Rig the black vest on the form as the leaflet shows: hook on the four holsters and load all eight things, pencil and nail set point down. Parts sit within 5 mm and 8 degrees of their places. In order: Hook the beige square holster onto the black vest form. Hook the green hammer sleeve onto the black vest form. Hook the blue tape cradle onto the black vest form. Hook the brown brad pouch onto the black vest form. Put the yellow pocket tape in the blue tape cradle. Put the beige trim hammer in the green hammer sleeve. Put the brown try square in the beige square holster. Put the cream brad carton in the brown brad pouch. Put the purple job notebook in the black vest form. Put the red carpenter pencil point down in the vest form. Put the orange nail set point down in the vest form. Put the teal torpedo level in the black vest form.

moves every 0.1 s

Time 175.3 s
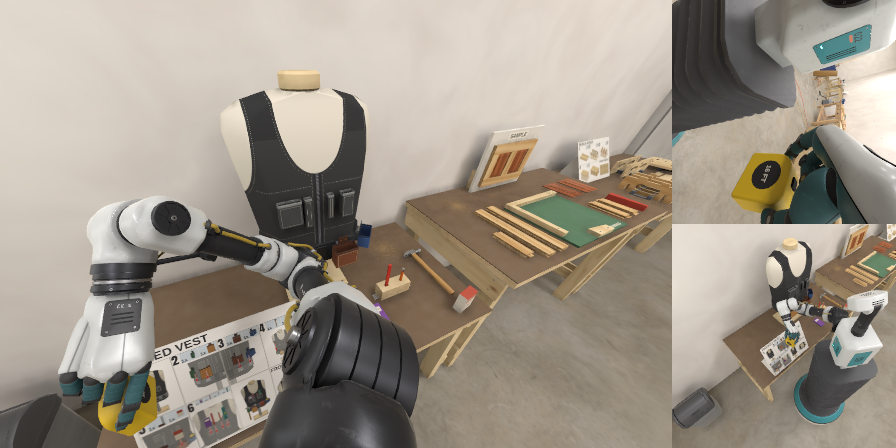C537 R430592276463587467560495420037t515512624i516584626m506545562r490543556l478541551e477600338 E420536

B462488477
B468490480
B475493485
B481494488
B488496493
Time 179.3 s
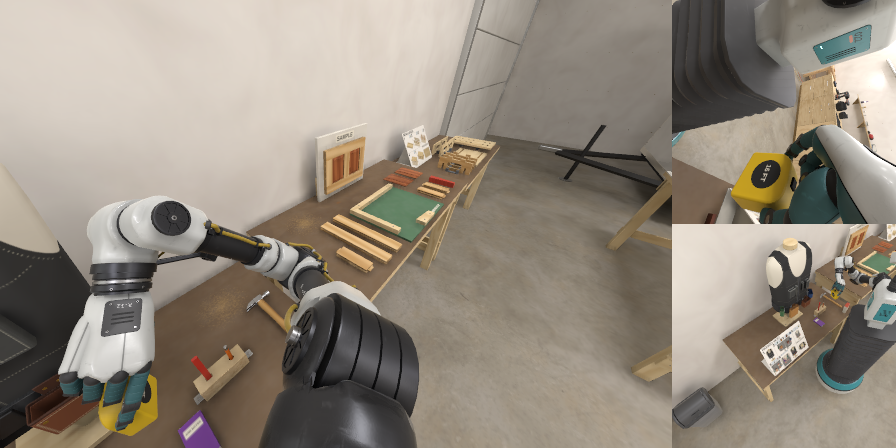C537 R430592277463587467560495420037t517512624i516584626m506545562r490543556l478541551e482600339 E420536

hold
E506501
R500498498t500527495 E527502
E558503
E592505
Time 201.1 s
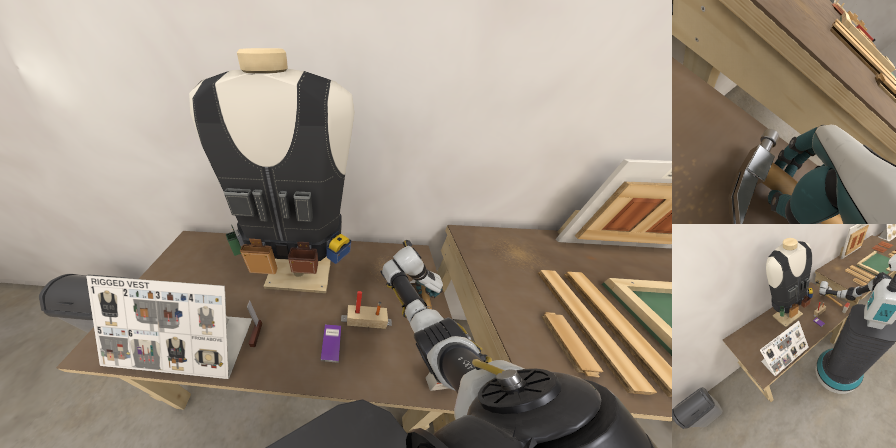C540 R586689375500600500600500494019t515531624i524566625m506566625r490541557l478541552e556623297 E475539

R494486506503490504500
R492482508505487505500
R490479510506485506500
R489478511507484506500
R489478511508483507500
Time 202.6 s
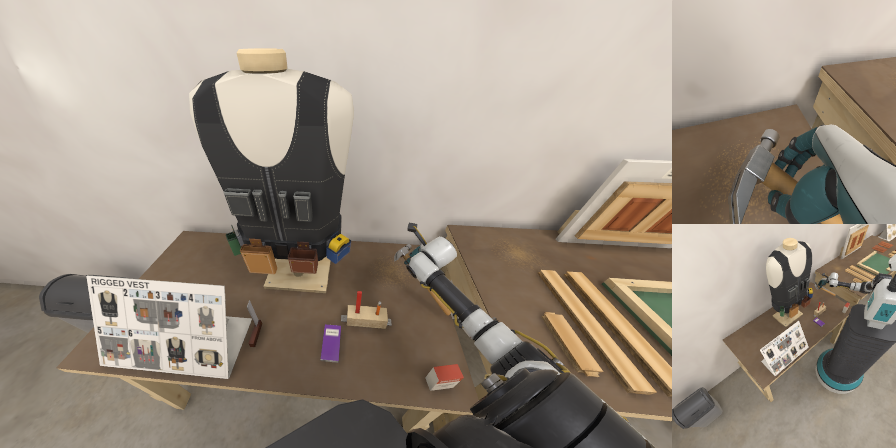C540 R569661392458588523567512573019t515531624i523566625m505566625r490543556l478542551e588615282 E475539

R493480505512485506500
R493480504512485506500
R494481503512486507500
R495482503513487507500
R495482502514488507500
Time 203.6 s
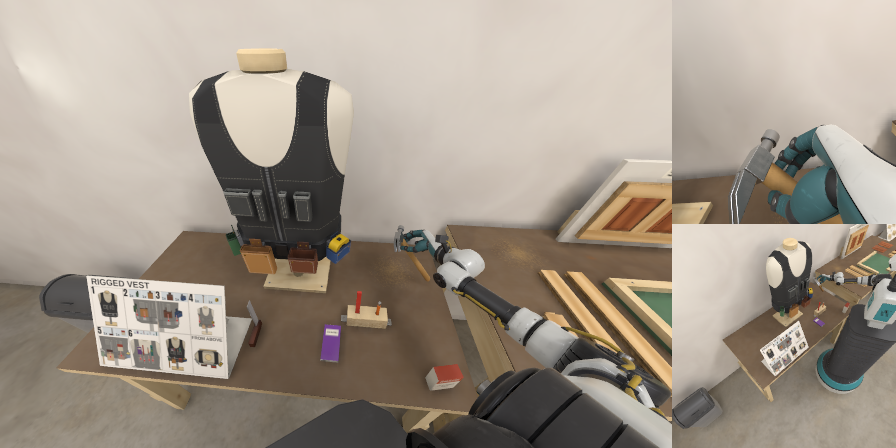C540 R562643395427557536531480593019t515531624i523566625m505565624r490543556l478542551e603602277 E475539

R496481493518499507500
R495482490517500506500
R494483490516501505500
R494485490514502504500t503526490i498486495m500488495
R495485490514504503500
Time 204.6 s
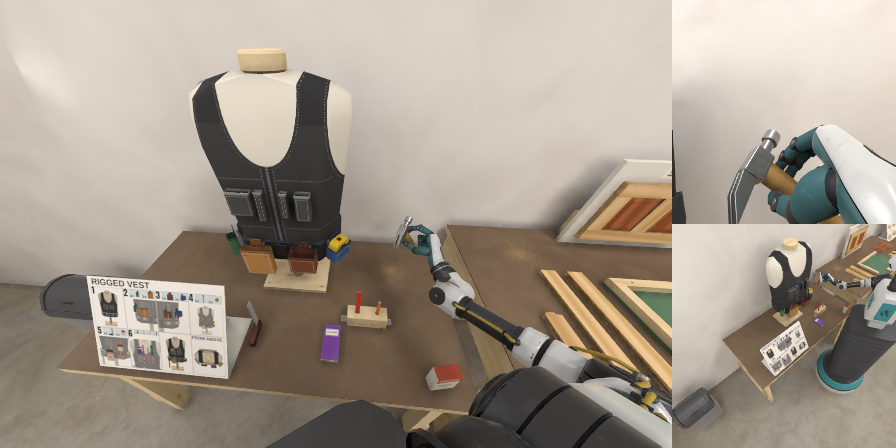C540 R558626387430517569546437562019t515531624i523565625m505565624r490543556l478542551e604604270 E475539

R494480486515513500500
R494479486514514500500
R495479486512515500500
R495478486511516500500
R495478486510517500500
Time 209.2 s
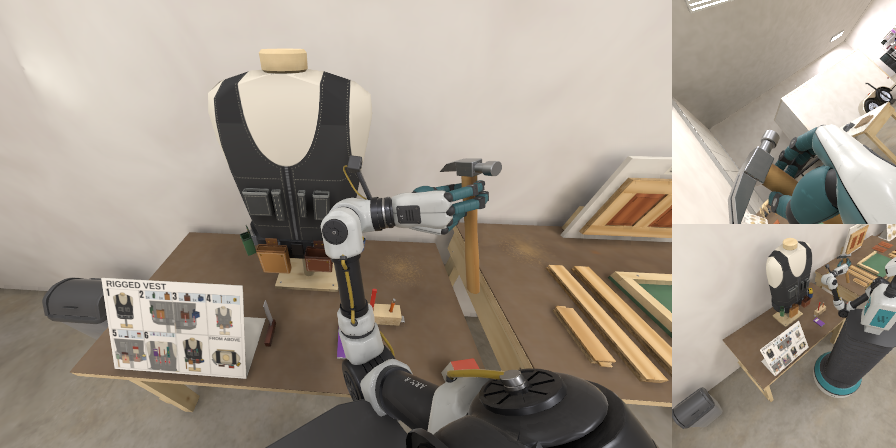C540 R560552337591490541535462414019t514530624i523565625m505564624r490543556l478542551e520628287 E475539

B516544490
Rt504527490m500489496 B518549489
B519553488
B520557487
B522560487
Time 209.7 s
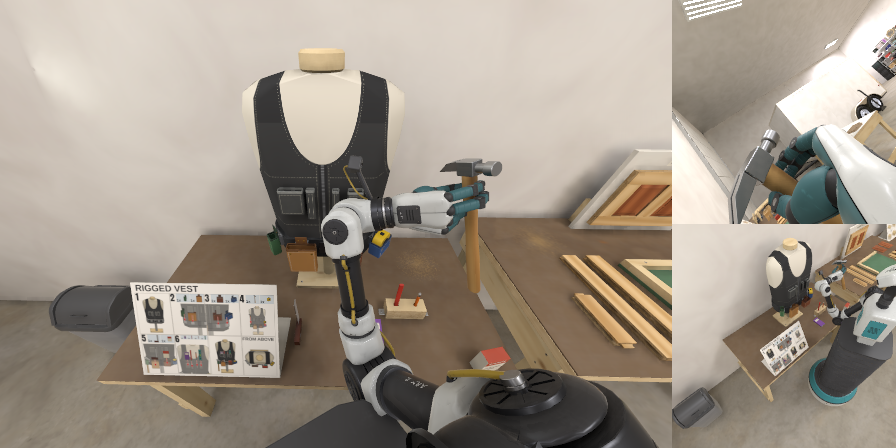C540 R560552337591490541535462414019t514530624i523565625m505565624r490543556l478542551e521628287 E475539

B523562487
B523564486
B524566485
B525567485
B525569485
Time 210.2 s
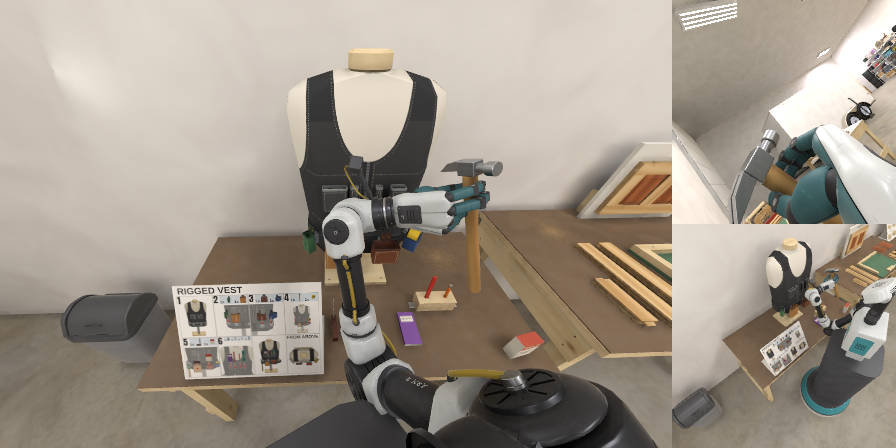C540 R560552338591491541535462414019t514530624i523565625m505565624r490543556l478542551e523628287 E475539

R497498499 B525568485
B524567485
B524567485
B524566485
B524564486
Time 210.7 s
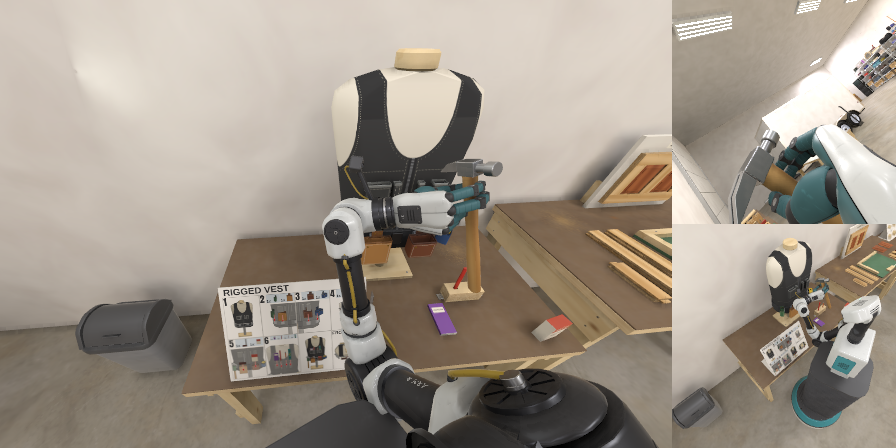C540 R560552338591490541535462414019t514530624i523565625m505565624r490543556l478542551e523628288 E475539

B522560487
B521557487
B520555488
B518551489
B516546490
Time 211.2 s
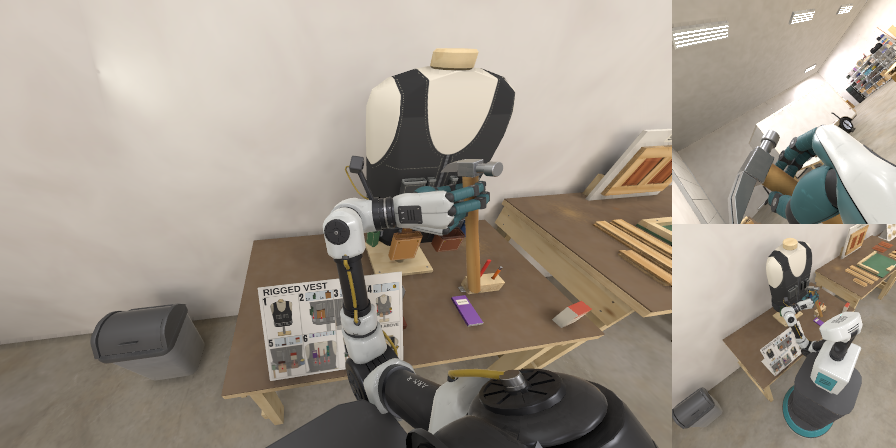C540 R561552338591490541535462414019t514530624i523565625m505565624r490543556l478542551e523628287 E475539

B515542491
B513537492
B511531493
B509526494
B507520495
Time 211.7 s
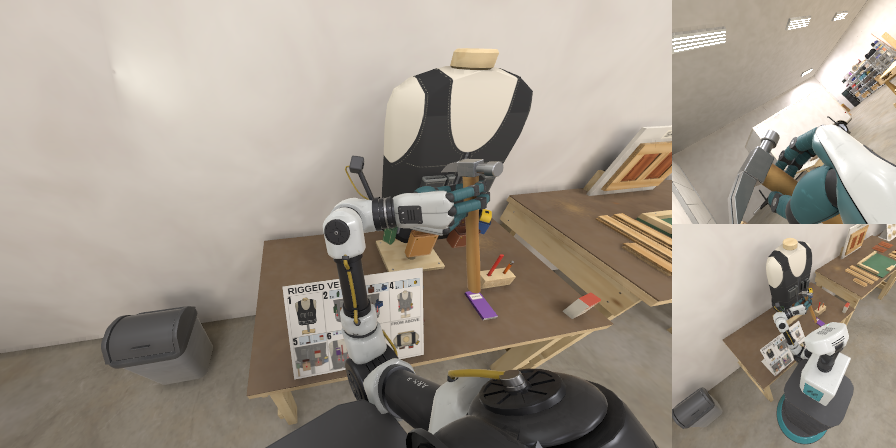C540 R561552338591490541535462414019t514530624i523565625m505565624r490543556l478542551e522628287 E475539

B505514497
B503508499
hold
hold
hold
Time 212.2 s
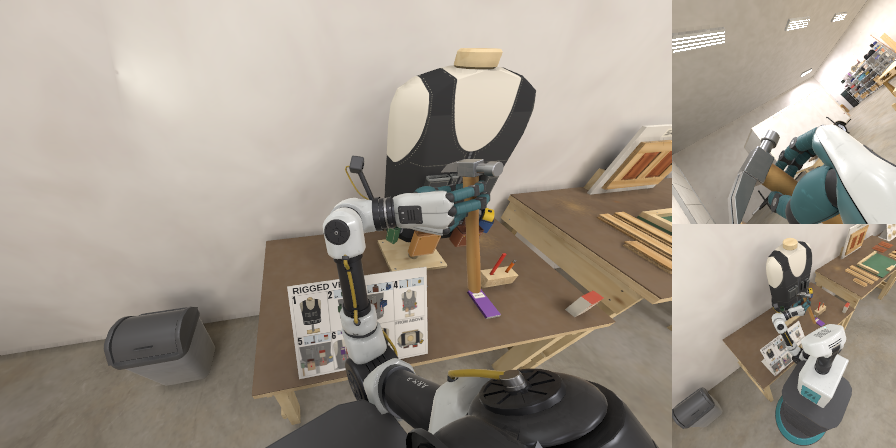C540 R561552338591491541535462414019t514530624i523565625m505565624r490543556l478542551e520628287 E475539

hold
hold
hold
hold
hold
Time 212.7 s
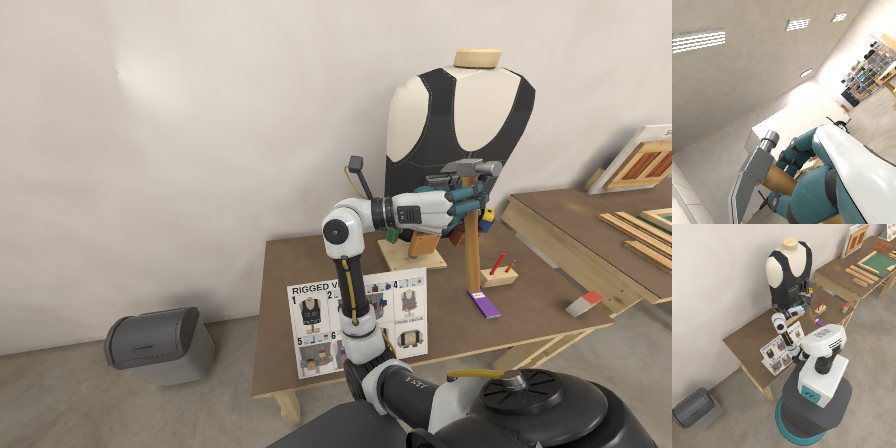C540 R560552338591490541535462414019t514530624i523565625m505565624r490543556l478542551e519628287 E475539

hold
R496499508501498501500
R492500519503495502500
R488501531504492503500
R486502539505491504500
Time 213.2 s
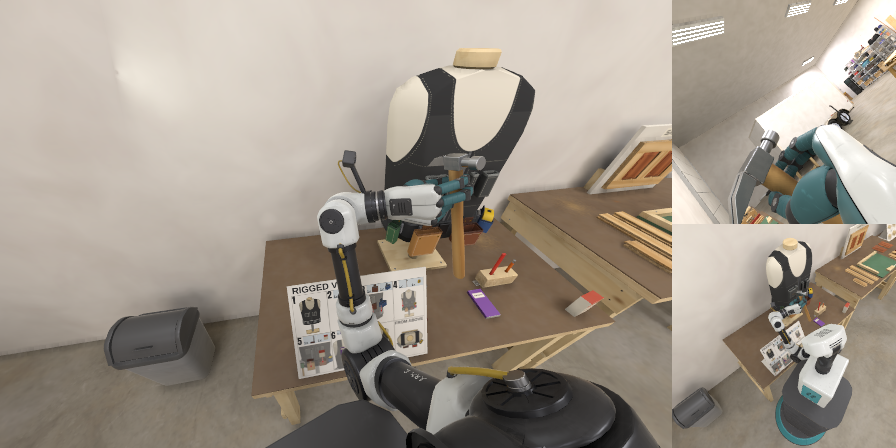C540 R557553348587492548543467416019t514530624i523565625m505565624r490543556l478542551e518626291 E475539

R484503544506490504500
R484504546506489505500
R484504547506488506500
R485504547506488507500
R486505546506489507500
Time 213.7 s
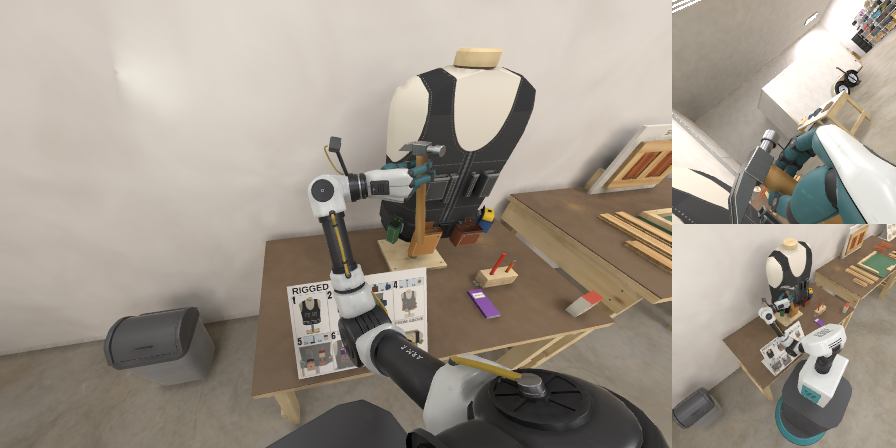C540 R548557373578494563561482423019t514530624i523565625m505565624r490543556l478542551e516617302 E475539

R488506543506490508500
R491507539506491508500
R494507531505492508500
R498507522504494507500
R500505513504495506500
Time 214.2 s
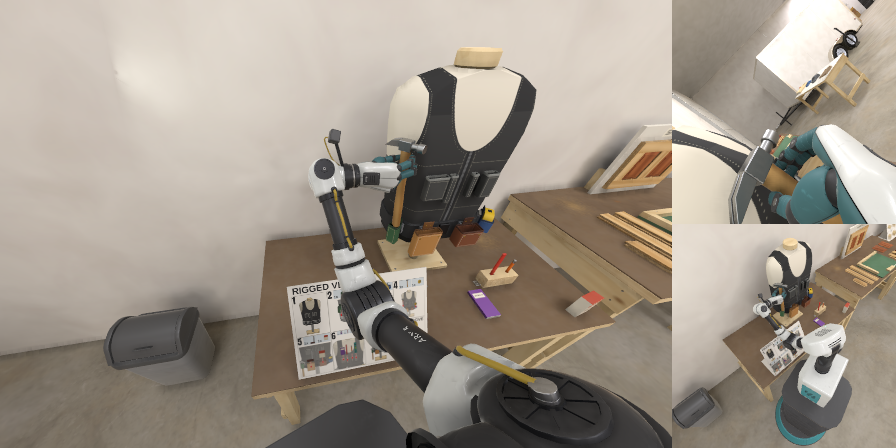C540 R545562391569498572572497431019t514530624i523565625m505565624r490543556l478542551e517608310 E475539

R500502506
hold
hold
hold
hold
R506499505502499499500
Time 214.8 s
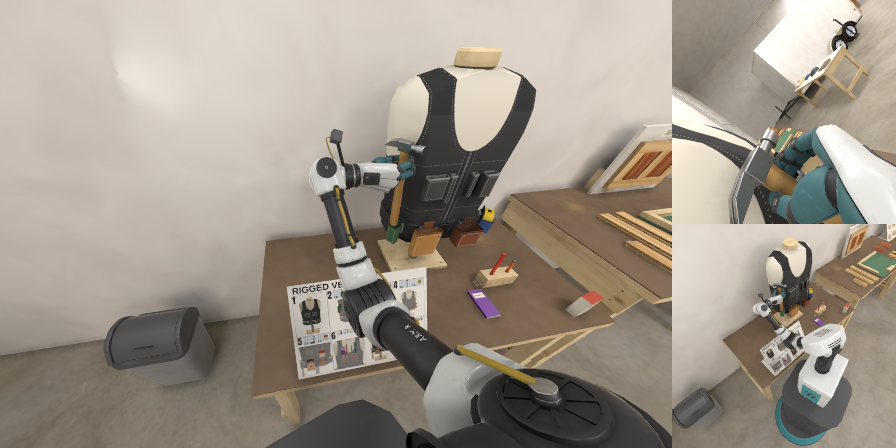C540 R545563393568498573573500432019t514531624i523565625m505565624r490543556l478542551e518608311 E475539

R511501511505498499500
R510505510
R504507504502499499500
R499505500
hold
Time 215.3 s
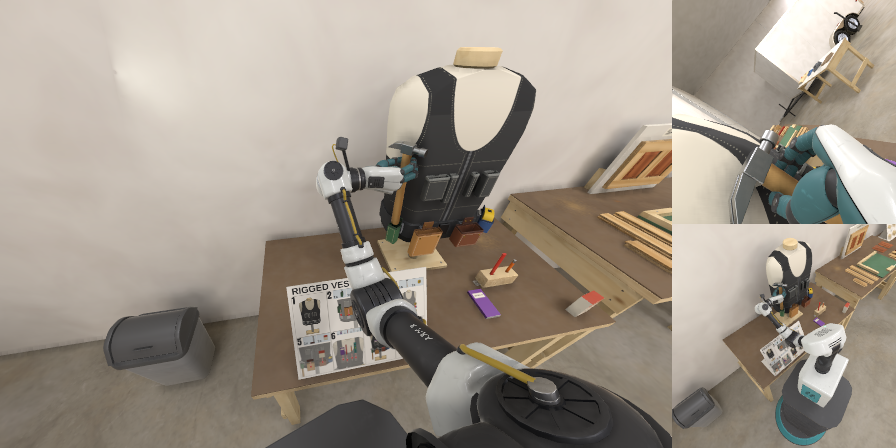C540 R548566397566493574575502434019t514531624i523565625m505565624r490543556l478542551e522608312 E475539

hold
Rt506526490
hold
hold
R501498499501501499500
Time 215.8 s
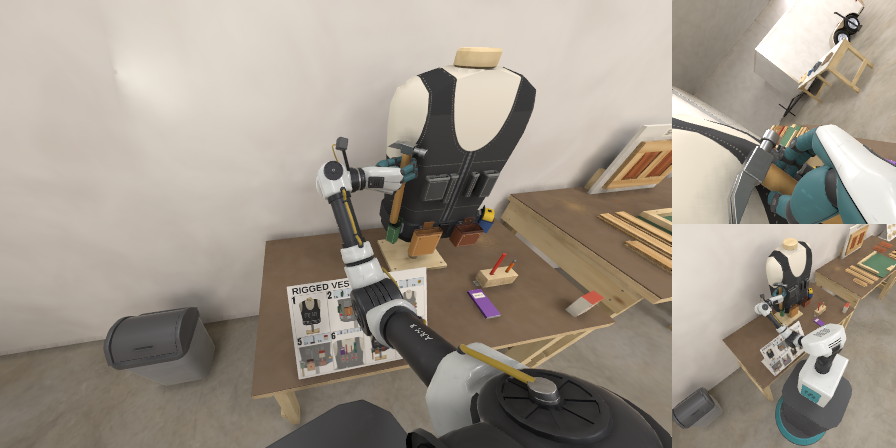C540 R548566397566493574575502434019t515530624i523565625m505565624r490543556l478542551e522608312 E475539

R502498500501501498500
hold
hold
hold
R499496498501500498500
R500495499501500496500
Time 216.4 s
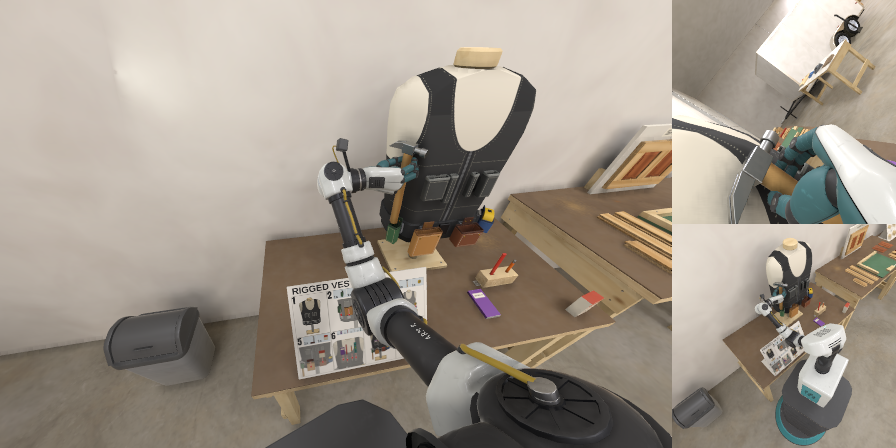C540 R549566397567491574574500433019t515530624i523565625m505564624r490543556l478542551e523608312 E475539

R500497499
R500500499500500498500
hold
hold
Rt503526490
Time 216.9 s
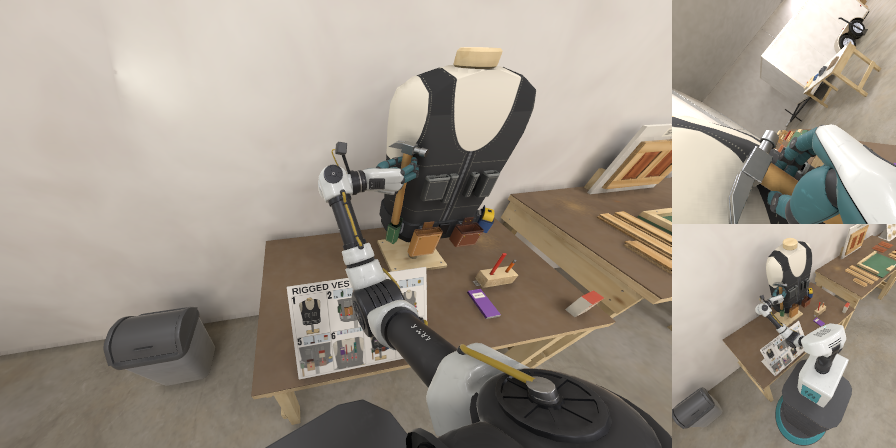C540 R549566398566489574574498433019t515530624i523565625m505564624r490543556l478542551e523609312 E475539

hold
hold
hold
hold
hold
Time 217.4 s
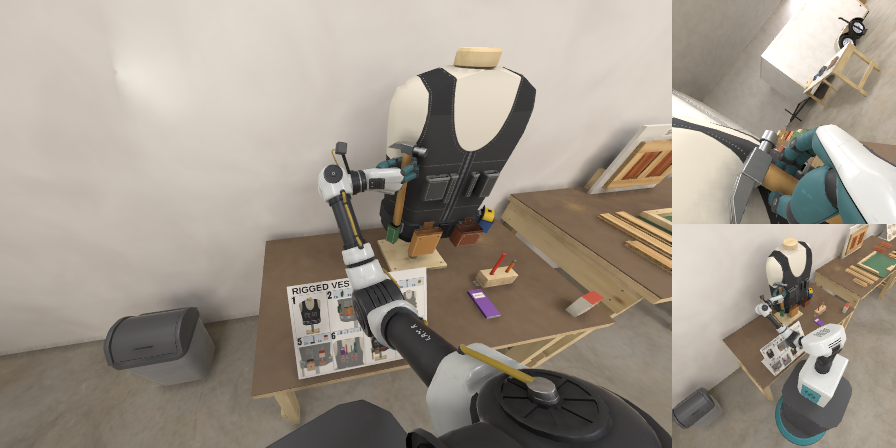C540 R549566398566489574574498433019t514531624i523565625m505565624r490543556l478542551e523609312 E475539

R500497497501500500500
hold
R500498497501500500500t504521492i499488496m500491496
R500499498501500500500t501512496i500494499
R500500499502500500500m500498500
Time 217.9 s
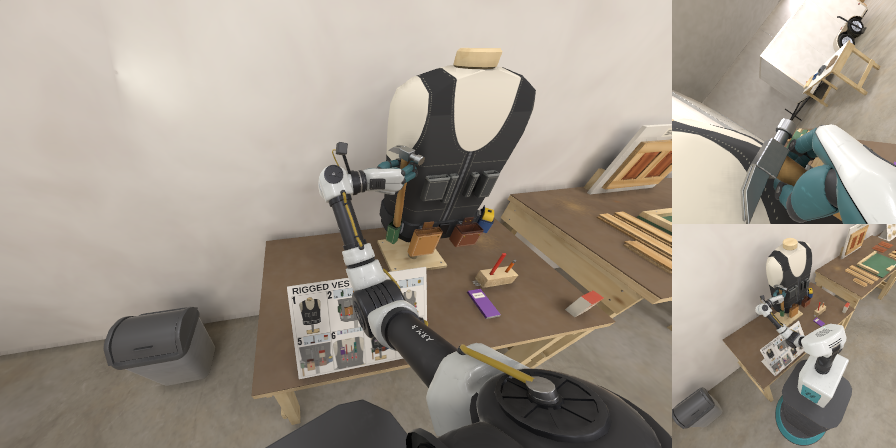C540 R549566398566488574574499433000t516546620i523557623m505554620r490543556l478542551e523609312 E475539

R500502499t501513494i499493498m500497500
R500497499500500500500t501514493i499491497m500496499
R500497499t501515493i499490497m500496499
hold
hold
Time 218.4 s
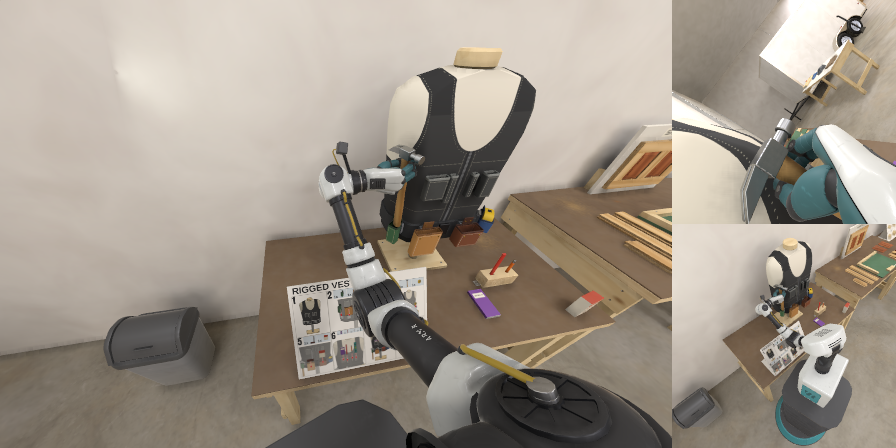C540 R549566398566488574574500433000t516545620i523557624m505551621r490543556l478542551e523609312 E475539

Rt501516493i498489496m500497499
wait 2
R500496500500500501500
R500495502
R501494503500500501500
R501495503499500501500
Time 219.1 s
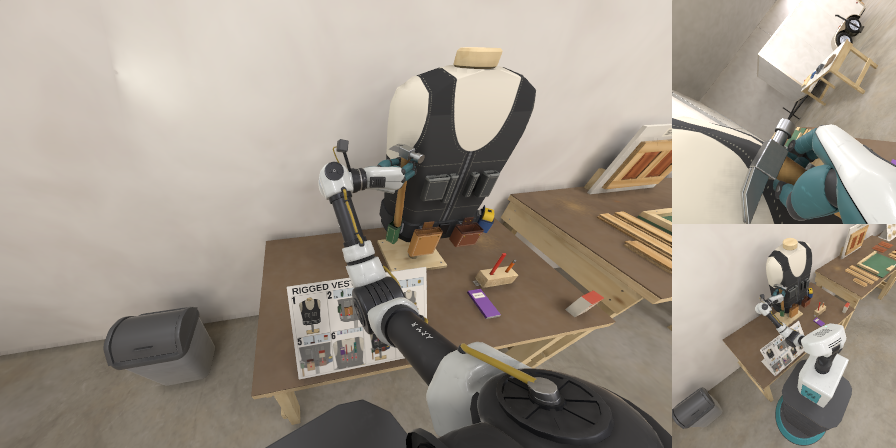C540 R550566399567489574574501433000t516545621i523556623m505551621r490543556l478542551e523608313 E475539

R501495502499500502500
R501496502
hold
hold
Rt503517492m500497498
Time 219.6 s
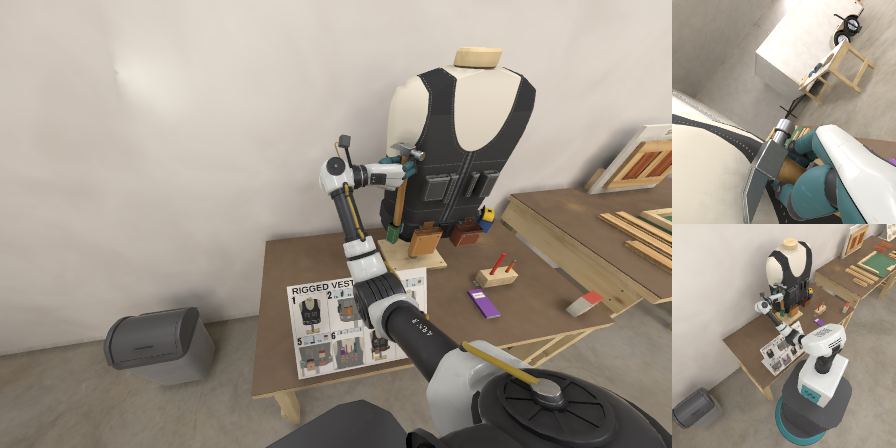C540 R550565400567492574574501433000t516545621i523556623m505551621r490543556l478542551e524606315 E475539

hold
hold
hold
R499498498501500501500
hold
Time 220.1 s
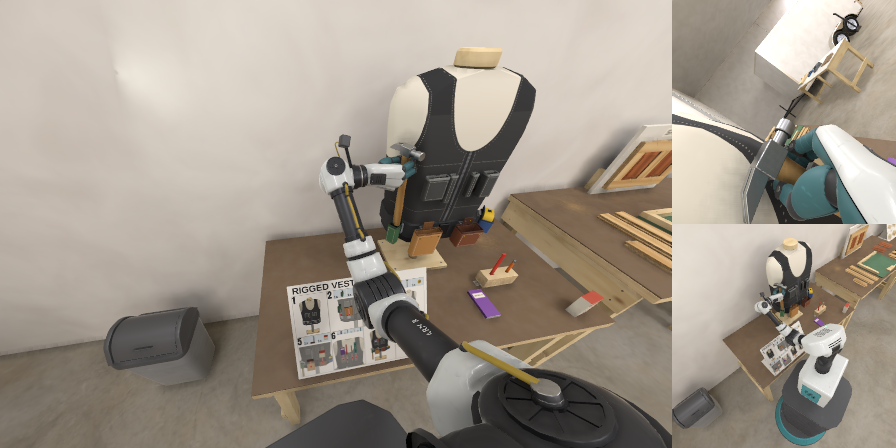C540 R550565400567492574574502433000t516545621i523556623m506551621r490543556l478542551e524606315 E475539

R499497499501500501500
R500497499500500501500
R500497498500500501500
R500497498501500501500
R499497498501500501500
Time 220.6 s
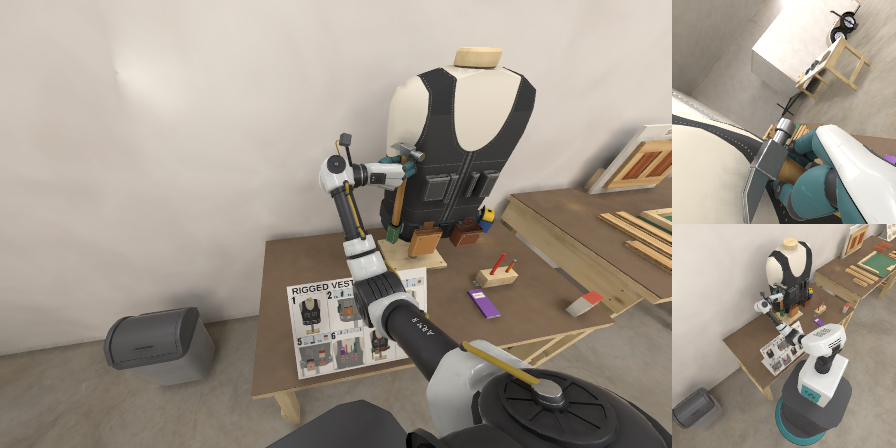C540 R550565400567493574574504433000t516545621i523556623m506551621r490543556l478542551e523606315 E475539

Rm500497499
hold
hold
R500498497
R501499497
R501501497
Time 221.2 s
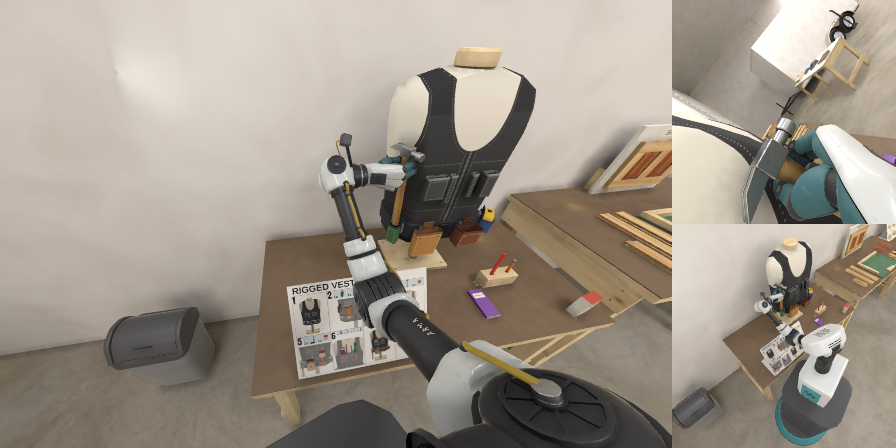C540 R550566400567493574574504433000t516545621i523556623m506551621r490543556l478542551e524606315 E475539

R501502497500500501500
R500503498
R500503499
R499503499
R500503498i498489496
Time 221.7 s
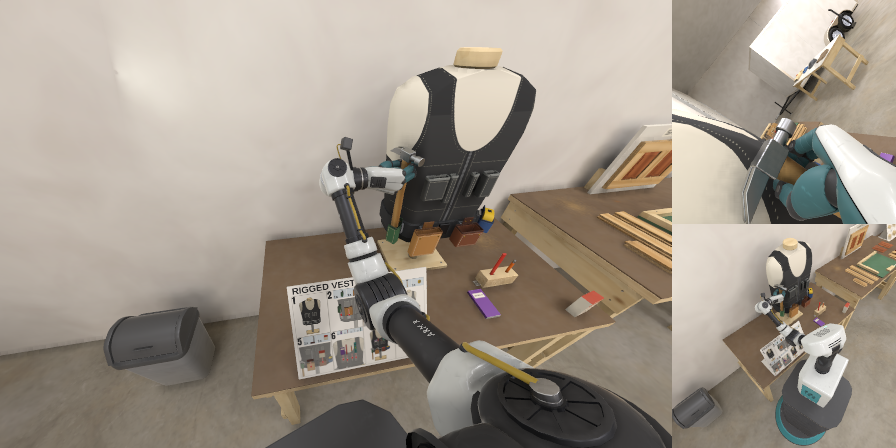C540 R550569400567494574574505433000t516545621i523556623m506551621r490543556l478542551e524607314 E475539

R500503498
R500503498
R499502499
R499503499
R500503499
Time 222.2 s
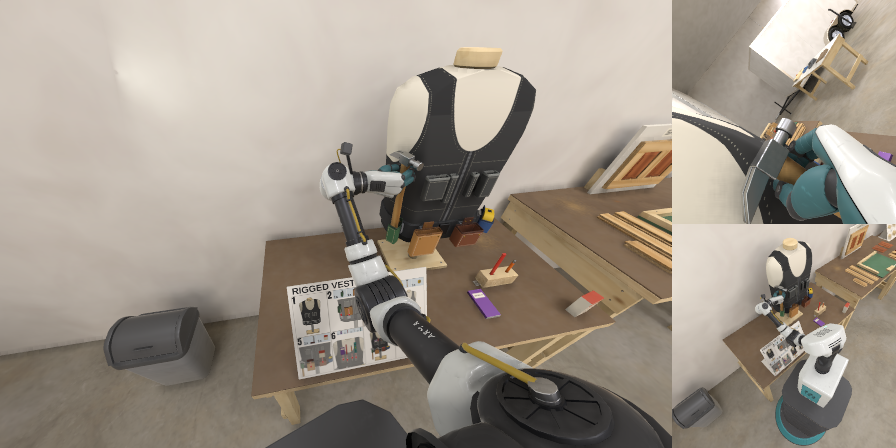C540 R551572400567494574574505433000t516545621i522556623m506551621r490543556l478542551e525608314 E475539

R500503498
R500501498
hold
hold
hold
R500505499500500501500
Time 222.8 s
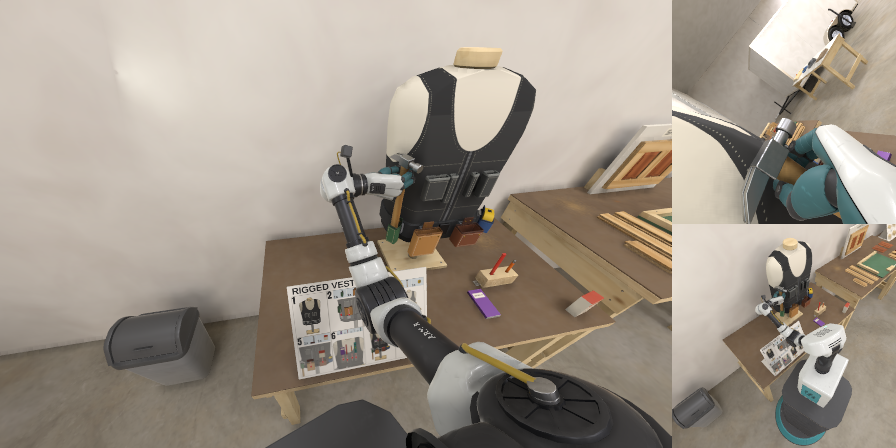C540 R551573400567494574574505433000t516545621i522556623m506551621r490543556l478542551e525608313 E475539

R501514499
R502519500499499501500
R502521501
R502520501
R501521501499500500500
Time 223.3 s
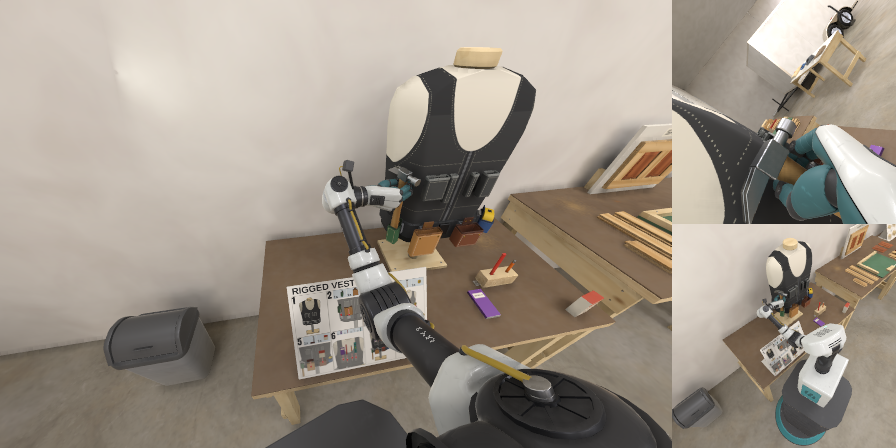C540 R552585401567496575575505434000t516545621i522556623m506551621r490543556l478542551e527611311 E475539

R500521501
R500521501
R501521500500500501500
R501521500
R501522500499500500500
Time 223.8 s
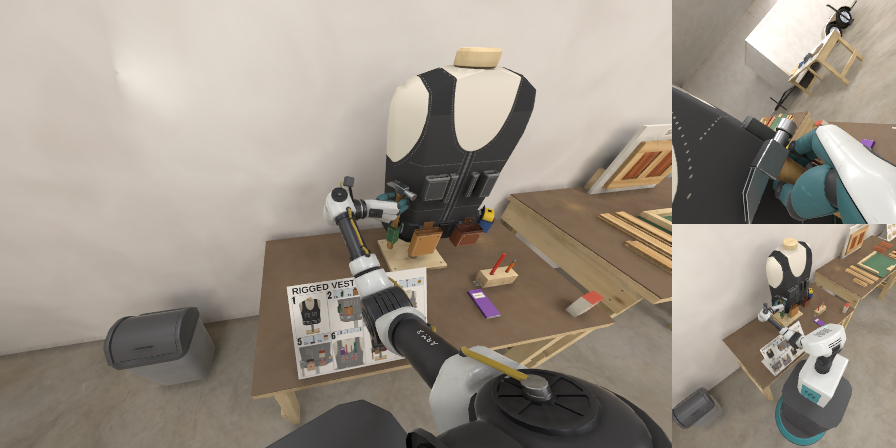C540 R552598402567498574574505433000t516545621i522556623m506551621r490543556l478542551e528612310 E475539

R500522500499500500500
R500521500
R500520500
R500517499500500501500
R500513499
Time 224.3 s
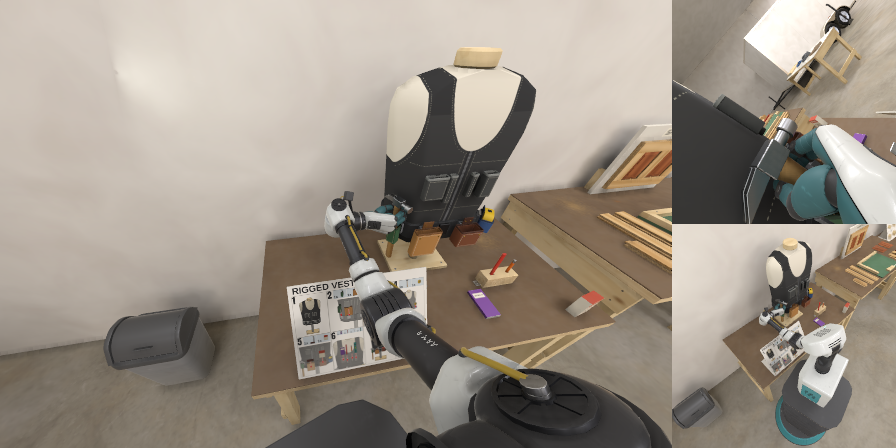C540 R553609403567499574574505433000t516546621i522556623m506551621r490543556l478542551e528613309 E475539

R500506499
hold
hold
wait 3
R500496498
hold
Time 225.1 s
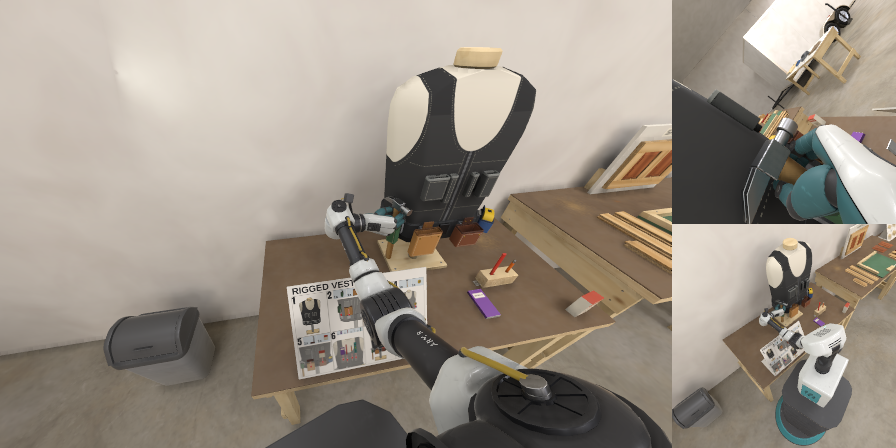C540 R553611403567499574574505433000t516546621i522556623m506551621r490543556l478542551e528613309 E475539

hold
R500497499
hold
R500498499t501513495i499492498
Rt500504498i500497499m500499499
Rt500499500i500501500m500501500
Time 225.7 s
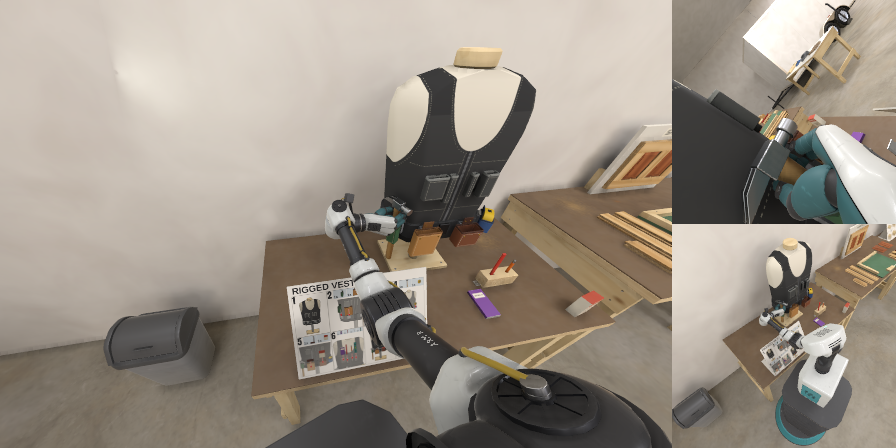C540 R553611403567499574574505433000t516544621i523557624m506551621r490543556l478542551e528613310 E475539

Rt500497500i500503500m500503500
Rt500496500i500505500m500505500
R499497498t499478502i501520501m500517502r500498505l500499504
Rt499473502i501526501m500521503r500498504l500499503
Rt499480502i501526500m500518503r500498508l501498506
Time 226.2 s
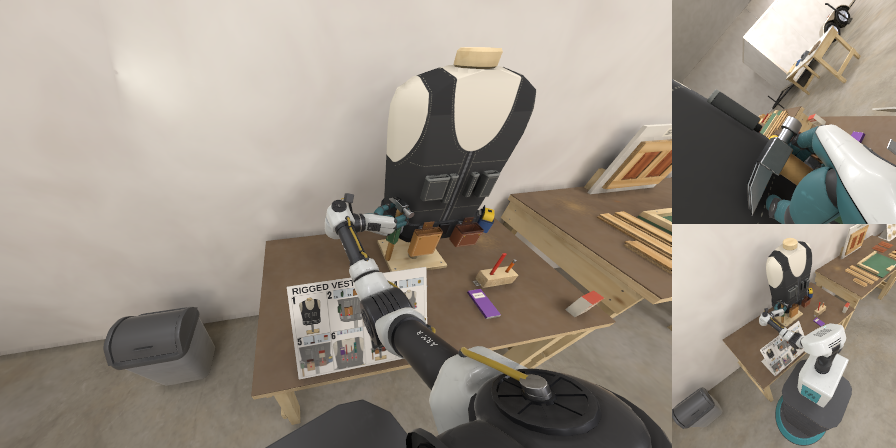C540 R553611403567499574574505433038t515521623i522578625m506571624r490541560l478540554e528613309 E475539

Ri502519499m500510502r500499507l500500503
Rt500497501i502511499m500505501r500499507l500500503
Rr500500505l500500502
Ri502502500
Ri503500500
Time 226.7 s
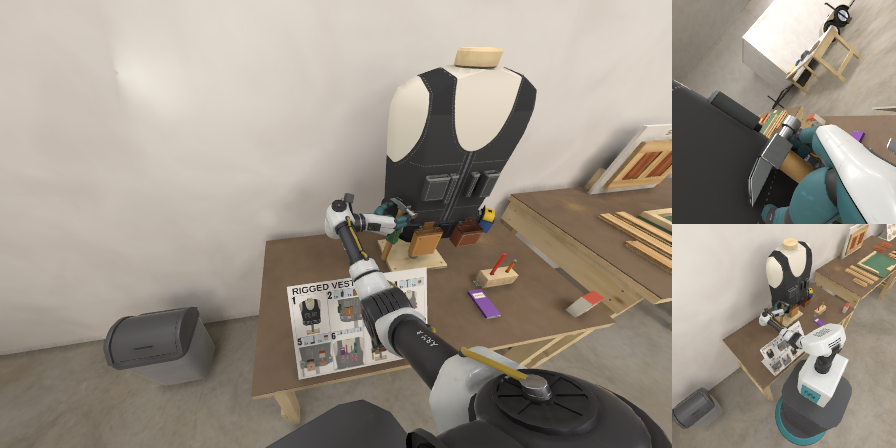C540 R553611403567499574574506433053t515515625i523590624m506578625r490540569l478540559e528613309 E475539

R500496498501500501500i503498501l501499501
R500495498503500503500i502497501
R500494498504500504500i502496501
R499494498504500504500i502497500
R499494499504500505500i501498500r499500499
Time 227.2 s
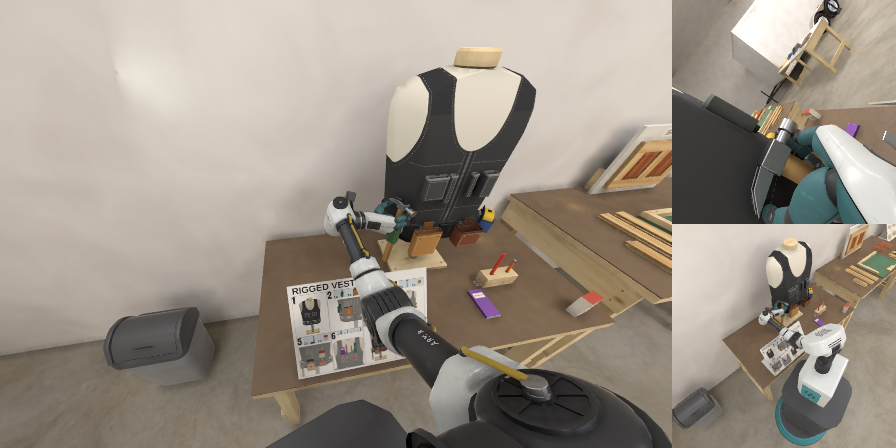C540 R553609403567498574574515434050t515515625i524583625m506578625r490540569l479539560e528612310 E475539

R499494499504500505500i501499500
R499495498504499504500i501499500r500500498
R499496498503499503500i501499500r500500498
Rt501503500i500498500m500498500r500500497
Rt501508499i499496500m500496499r500500497l500501498
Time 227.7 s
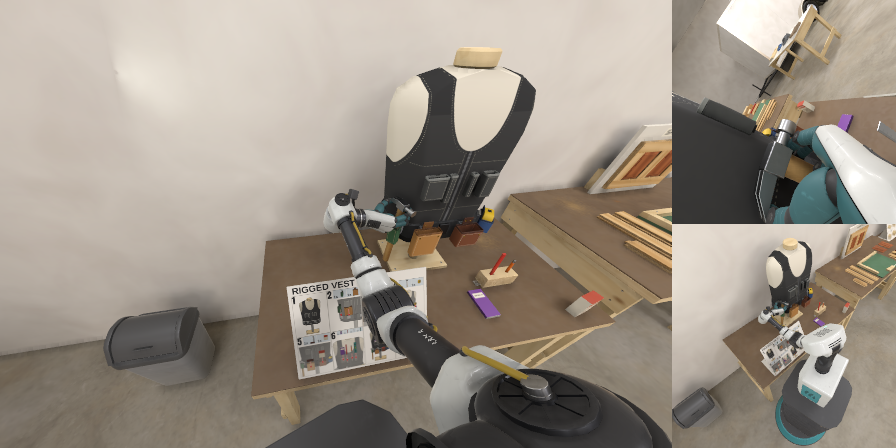C540 R552609403567499575573522435047t514517624i524582626m506577625r490540566l479539559e529612310 E475539

R499497499500500500500t502511499i499494500m500495499r500500497l501500497
Rt501506499i500496499m500498499r500500497l501500497
Rt501503500i500496500m500497500r500500497l501500497
R499497497t501500500m500499500l500501499
R498498496t501495501i501500500m500503501r500500501l500500501
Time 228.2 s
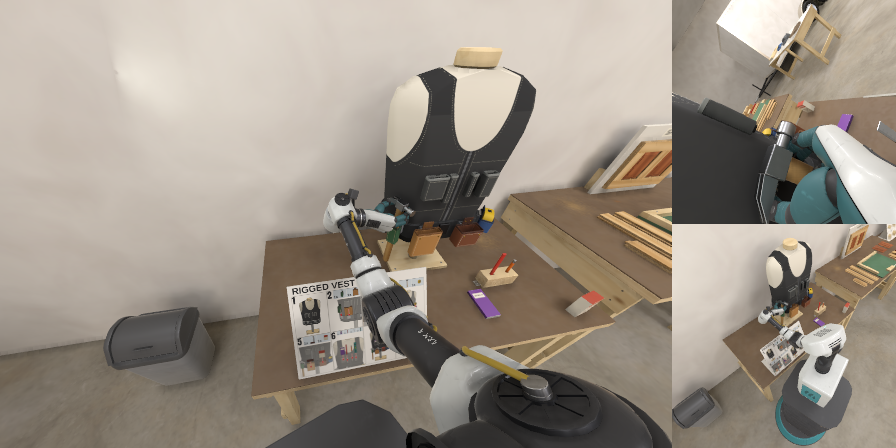C540 R552608403567499574573523435036t514524624i523578626m506572624r490540562l479540555e529612310 E475539

R497499495t501489501i501503500m500508501r500500502l500500503
R496498495t501488501i501504500m500509501r500501503l500500503
R496498495t501489500i501504500r500500502l500500502
R496498496t502492500l500500502
R497499496r500500501
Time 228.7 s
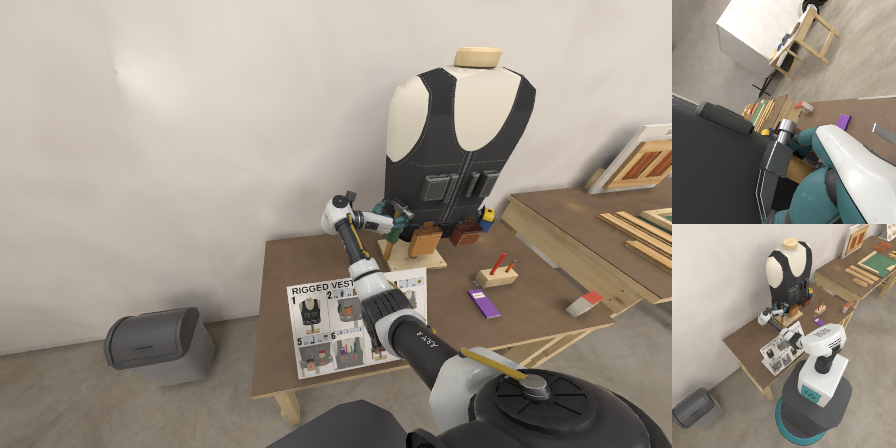C540 R551609402567498575573522435056t514511624i523582625m506582625r490540566l478539559e528613309 E475539

Rt503497500
hold
hold
Rt501501500m500499500
R500497498t501510500i500495500m500495499r500500499l501500499
R500497497501500501500t501521498i499490499m500490498r500500497l501500497
